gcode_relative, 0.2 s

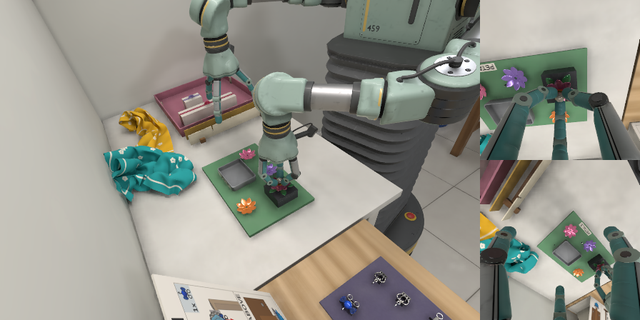R 519 -228 197, 0 0 -100, -5 100 0, 142, tips 0 -82 147, 71 41 147, -71 41 147. L 560 -3 71, 0 0 -100, -17 99 0, 11, tips 0 13 146, 12 -6 146, -12 -7 147. Base. Camera 902 329 562, -43 -62 -65, -74 66 -14

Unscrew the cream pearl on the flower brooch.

T2 G91 G1 X0.0 Y0.0 Z0.0 A0.1 B0.0 C12.2 S0.0
